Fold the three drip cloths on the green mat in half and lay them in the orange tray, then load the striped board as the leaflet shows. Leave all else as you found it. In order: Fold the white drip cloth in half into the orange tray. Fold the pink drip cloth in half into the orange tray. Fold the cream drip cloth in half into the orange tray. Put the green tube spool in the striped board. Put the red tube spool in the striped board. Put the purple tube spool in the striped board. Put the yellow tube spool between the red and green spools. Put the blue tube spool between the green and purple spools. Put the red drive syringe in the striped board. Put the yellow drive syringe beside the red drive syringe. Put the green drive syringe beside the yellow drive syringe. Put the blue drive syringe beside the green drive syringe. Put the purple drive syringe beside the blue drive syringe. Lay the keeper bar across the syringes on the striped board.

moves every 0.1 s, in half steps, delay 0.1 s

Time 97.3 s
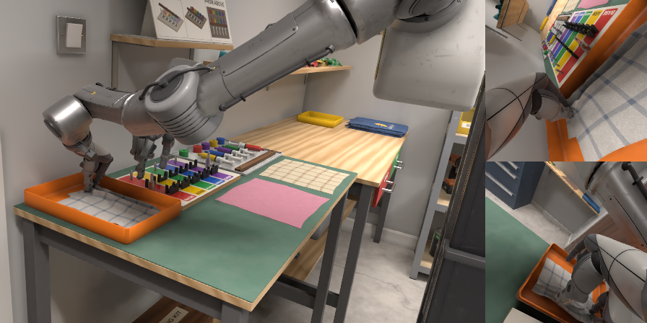C517 R460578467494600503455500411045t512509634i516593636m507547580r489543571e532502549 L416603490472595514454500411000t518454635i517440637m507451568r489454560e484530413

L496496483t503479492
L496496485t503479492
L497496488t503479492
L499496490t503479492
L501494494t503479492
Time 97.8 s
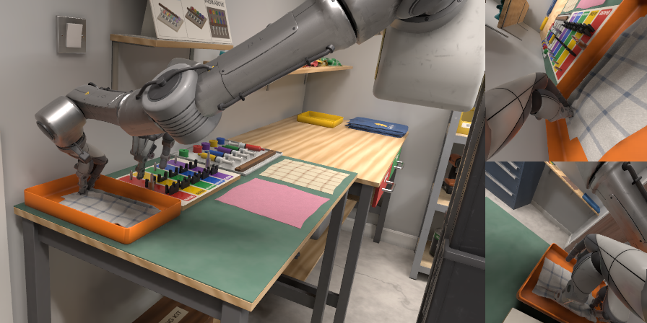C517 R460578467494600503455500411045t512509634i516593636m507547580r489543571e532502549 L414603487472595514454500411000t518454635i517440637m507451568r489454560e483530412

L502490498t503479492
L502482500t503479492
L502474500t503479492
L502472500t503479492
L502472502t503479492
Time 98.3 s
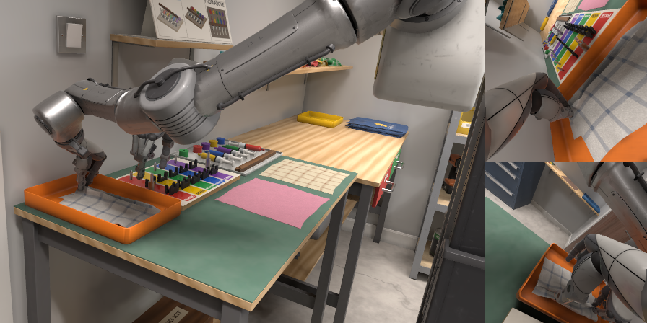C517 R460578467494600503455500411045t512509634i516593636m507547580r489543571e532502549 L413599486472595514454500411000t518454635i517440637m507451568r489454560e483529410

L502474502t503479492
L504474504t503479492
L504478504t503479492
L503480506t503479492
L504482504t503479492
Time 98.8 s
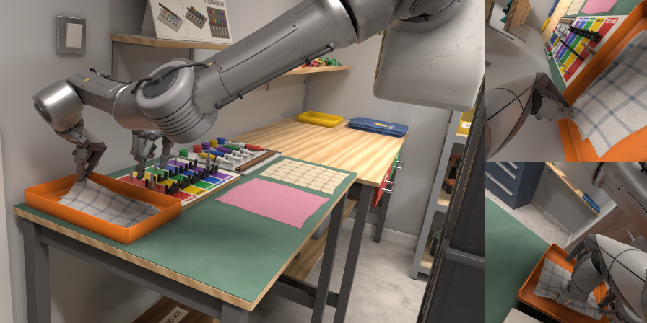C517 R460578467494600503455500411045t512509634i516593636m507547580r489543571e532502549 L413594487472595514454500411000t518454635i517440637m507451568r489454560e482528408

L504482504t503479492
L504484504t503479492
L504486504t503479492
Lt503479492
Lt503479492
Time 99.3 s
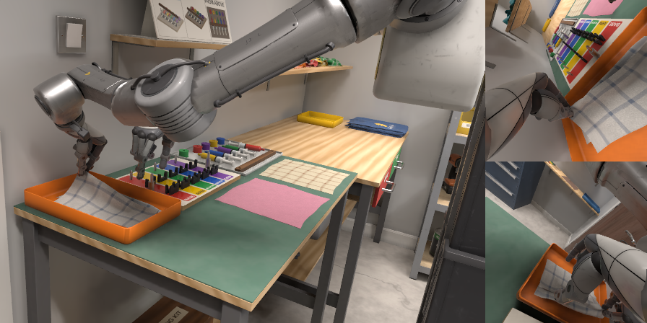C517 R460578467494600503455500411045t512509634i516593636m507547580r489543571e532502549 L413591488472595514454500411000t518454635i517440637m507451568r489454560e481528407

Lt503479492
Lt503479492
Lt503479492
L504494500t503479492
L504490500t503479492
L502486500t503479492
L502486500t503479492
L504486500t503479492
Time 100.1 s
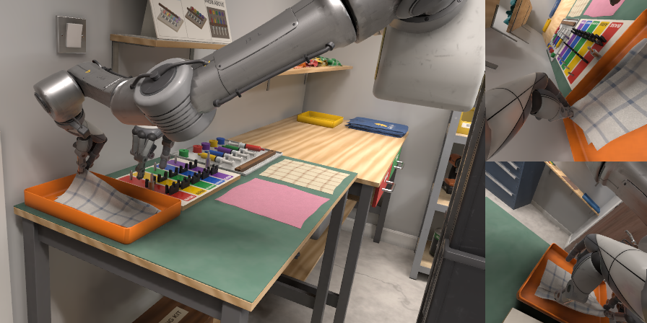C517 R460578467494600503455500411045t512509634i516593636m507547580r489543571e532502549 L413589488472595514454500411000t518454635i517440637m507451568r489454560e481527407

L504488502t503479492
Lt503479492
L504496504t503479492
L507504507t503479492
L511512513t503479492
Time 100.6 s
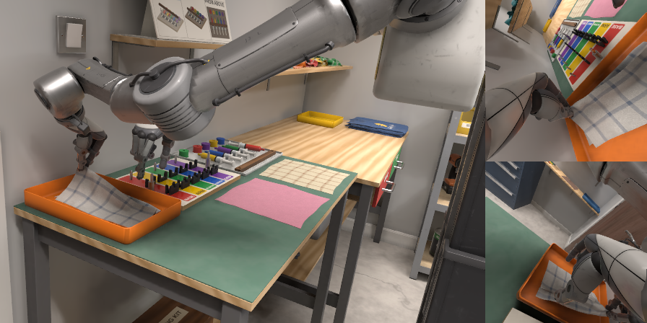C517 R460578467494600503455500411045t512509634i516593636m507547580r489543571e532502549 L413588489472595514454500411000t518454635i517440637m507451568r489454560e481527407

L512518515498500500500t503479492
L510518515t503479492
L511518513500500500500t503479492
L511520511t503479492
L511520509t503479492
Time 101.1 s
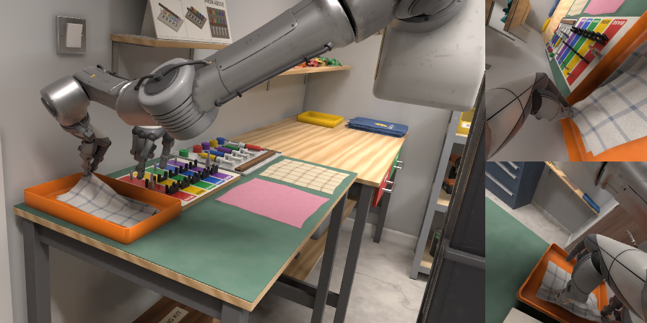C517 R460578467494600503455500411045t512509634i516593636m507547580r489543571e532502549 L415593492473595514454500411000t518454635i517440637m507451568r489454560e482528411

L511520509t503479492
L509518509t503479492
L509516507t503479492
L508512505t503479492
L508512503t503479492
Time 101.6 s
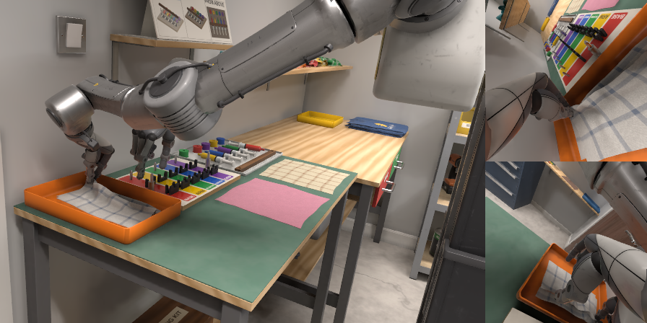C517 R460578467494600503455500411045t512509634i516593636m507547580r489543571e532502549 L416599494473595514454500411000t518454635i517440637m507451568r489454560e483529415

L506508503t503479492
L506504503t503479492
L506500501t503479492
Lt503479492
L504498498t503479492
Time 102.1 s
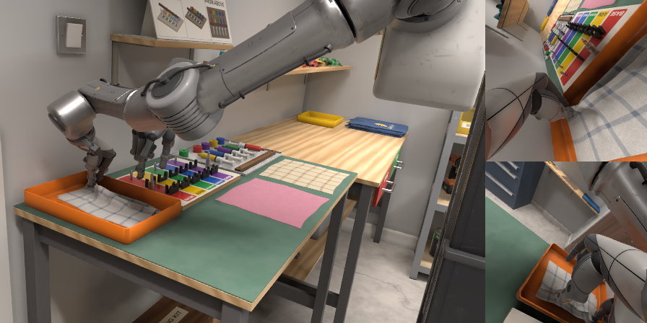C517 R460578467494600503455500411045t512509634i516593636m507547580r489543571e532502549 L417601495473595514454500411000t518454635i517440637m507451568r489454560e484529416

Lt503479492
Lt503479492
Lt502481493i503520492m500500501r500500501
Lt501490496i502512495m500501505r500501504
L502496498t500499498i501506498m500503507r500502509
Lt499506499i500499499m500501510r500501508
L502494498t500503499i501503499r500501506
Lt499505499i500499499r500501504
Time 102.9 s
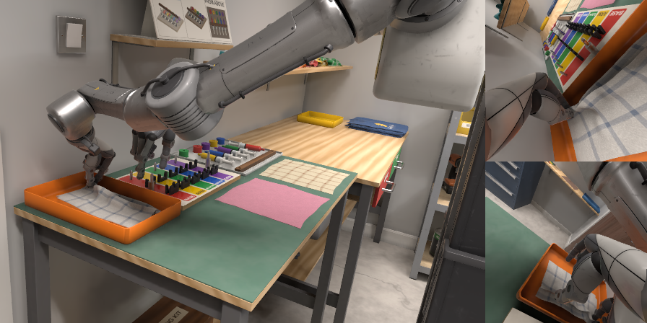C517 R460578467494600503455500411045t512509634i516593636m507547580r489543571e532502549 L417601495473595514454500411000t517457635i517440636m507454575r489456568e484529416

L504496496m500500502r500501502
L504496496t499505500i499494500m500500501
L502494496t499503501i499496501
L502490498t499505500i499494500
L504486498t500503500
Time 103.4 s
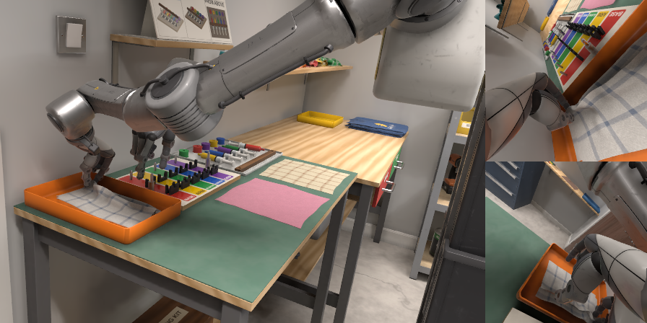C517 R460578467494600503455500411045t512509634i516593636m507547580r489543571e532502549 L416600494473595514454500411002t516463634i517437635m507453580r489457571e484529415

L506484499t499505500i499494500
L506482497t500501500i500498500
L506480497t499504500i499496500
L507476495i500497500
L507474493t499506500i500494500
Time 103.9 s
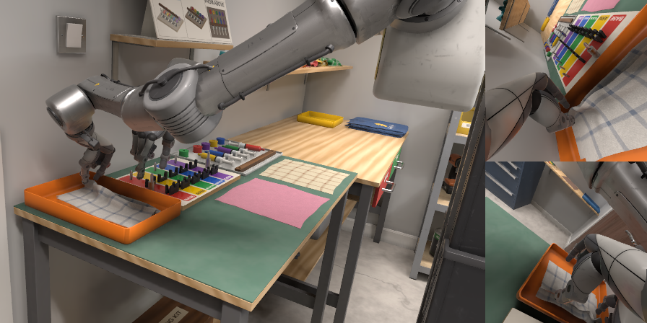C517 R460578467494600503455500411045t512509634i516593636m507547580r489543571e532502549 L417597493473595514454500411009t516467634i517432635m507453580r489457571e483530413

L507472491t500502500i500497500e492492483
L509472491t499504500i499495500
L509470489t500502500i500498500
L511468489t499505500i500495500
L511466487t500502500i500498500
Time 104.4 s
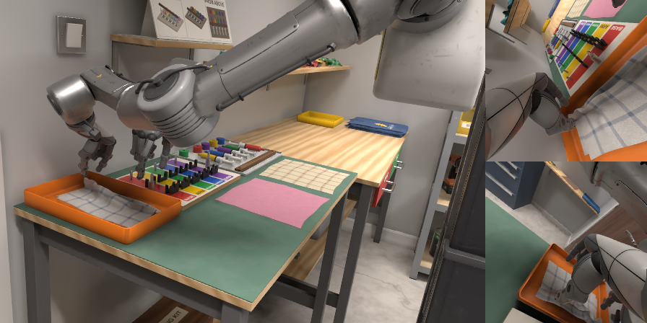C517 R460578467494600503455500411045t512509634i516593636m507547580r489543571e532502549 L418591491472595514454500411018t515473634i516425635m507453580r489457571e482529406

L514468485498500496500t499505500i499495500
L516470482497500494500t500502500i500498500
L520468480497500492500t499505500i500495500
L525468477497500492500t500502500i500498500
L525466473497500492500t499505500i500495500
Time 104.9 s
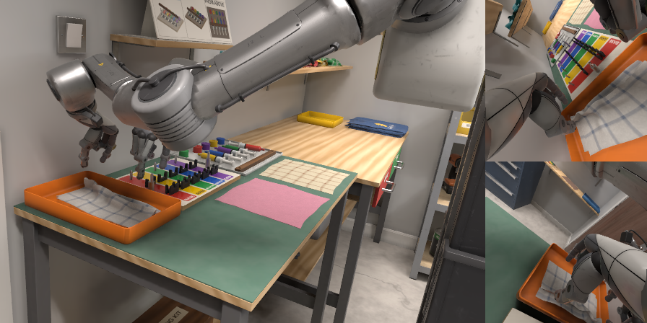C517 R460578467494600503455500411045t512509634i516593636m507547580r489543571e532502549 L421583487476596512455500411025t514478634i516420635m507453580r489457571e482529399

L523472476497500494500t499507500i500493500
L513484487t499510500i500490500
Lt499509500i500491500
Lt499506500
hold
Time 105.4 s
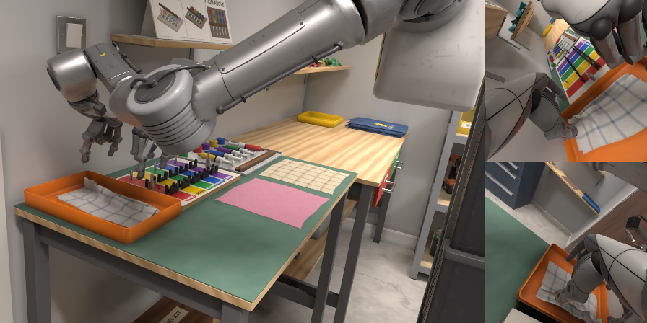C517 R460578467494600503455500411045t512509634i516593636m507547580r489543571e532502549 L425578482480597511455500411042t512489634i516409635m507453580r489457571e482529393

hold
R512496499 L512496499
R522496498 L522496500498500498500
R530496497 L530496499
R534496498 L536496500498500498500
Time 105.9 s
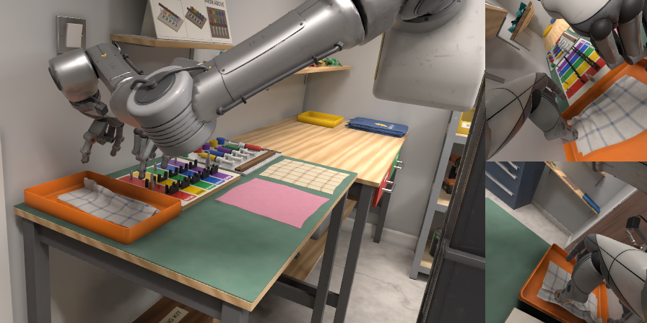C517 R462578467494600503455500411045t512509634i516593636m507547580r489543571e533503550 L427578482480598510455500411046t512492634i516407635m507453580r489457571e482529393

R540496498498500498500 L542496499498500498500
R546496499 L546496499498500496500
R550496499 L550496501498502496500
R554496502500500498500 L556496502498502496500
R558496502498500496500 L562496507496500496500
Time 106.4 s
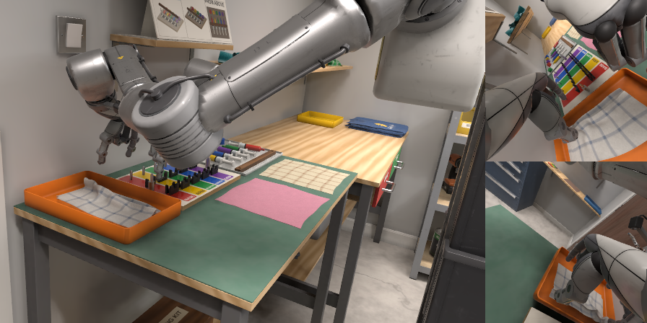C517 R472577467495600503454500411045t512509634i516593636m507547580r489543571e538506555 L437577482483598509455500411046t512492634i516407635m507453580r489457571e485532388

R562496505t500499500i500501500 L566496507497500494500
R566496505498500498500 L567496509497500494500
R568498507498500498500 L569496512499500494500t500501500i500499500
R569498510498500496500 L571498514497500494500
R569498514 L570498518497500494500i500499500
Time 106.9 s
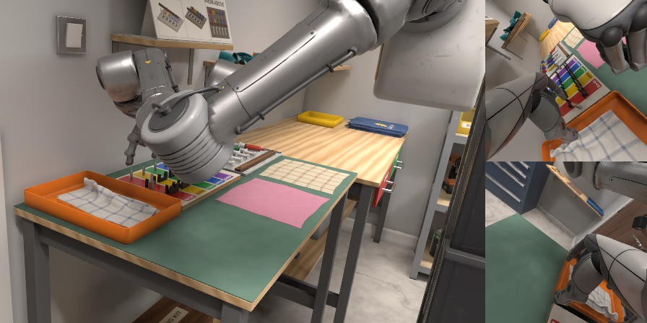C517 R487577467496600501454500411046t512508633i516594636m507547580r489543571e546510563 L453577484487599507455500411046t512492634i516407635m507453580r489457571e490537385

R568500520498500496500e535500534 L570498522497500494500
R570500522e537500534 L572498524497502494500
R570500524498500496500e542504537 L571498528
R571500528 L573500532498502496500
R573502534 L574502538498502496500
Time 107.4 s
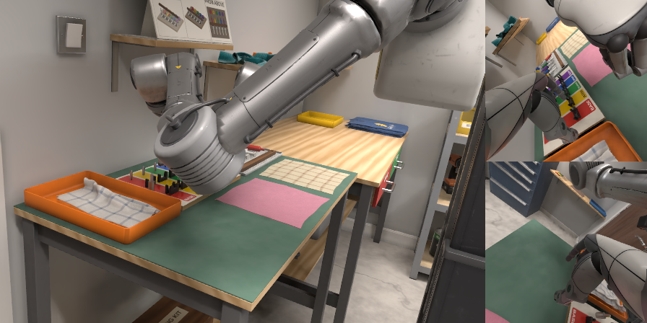C517 R505577472499600500454500411047t512508633i516594636m507547580r489543571e556513571 L471577489492600504454500411047t512492634i516406635m507453580r489457571e494541387

R574504540500502498500 L578504545498502496500
R578508545 L579508549498502496500
R577510549500502500500 L579508551498502496500
R577514549500502500500 L579510551498504496500e529522551
R573516548 L577512553498504496500
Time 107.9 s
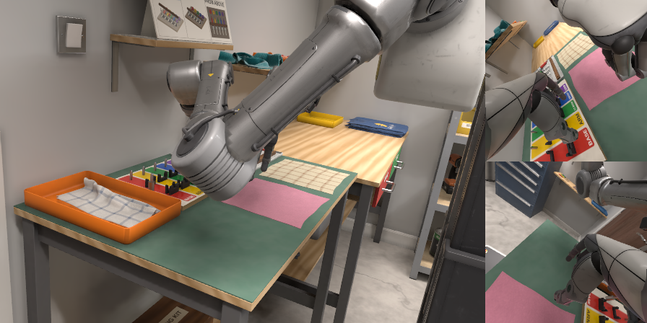C517 R524578483499600500453500412047t512508633i516594636m507547580r489543571e574515582 L491578500495600502453500412047t512492634i516406635m507453580r489457571e499547396

R569516548502502498500 L573516550
R565518547502504498500 L565516549500502498500
R560518543 L559518545500502496500
R552520538500502500500 L552518542500502496500
R544520535500502500500 L544518537500502496500
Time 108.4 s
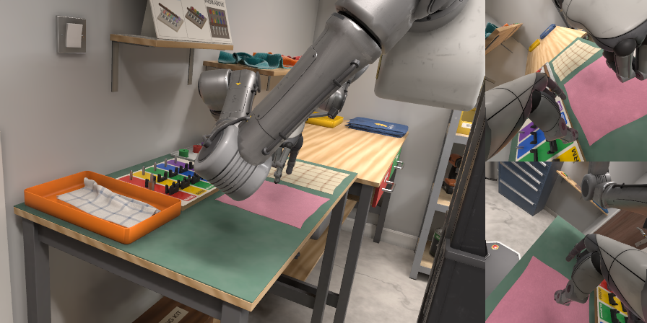C517 R541583495500600500450500413047t512508633i516594636m507547580r489543571e596514590 L508583513498600501450500413047t512492634i516406635m507453580r489457571e506551409

R539520530 L537518532500502498500e503498530
R531522526 L531522528e489490523
R524526521 L524524523
R520530516 L518528518
R519532512 L517532514
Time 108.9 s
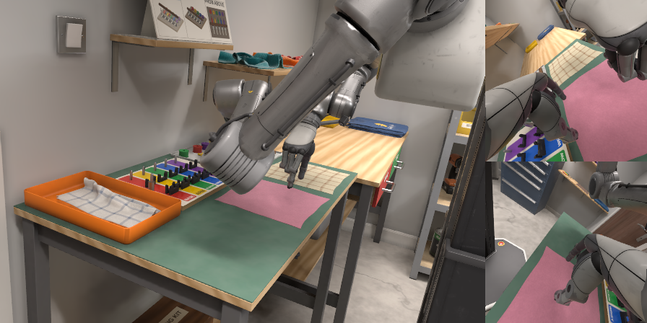C517 R550589503500600500450500414047t512508633i516594636m507547580r489543571e609511593 L517589522500600500449500414047t512492634i516406635m507453580r489457571e507551416

R515532512 L513532509
R511530509 L511528509
R509526507 L507524507
R508518503 L506518505
R504510500 L504510500
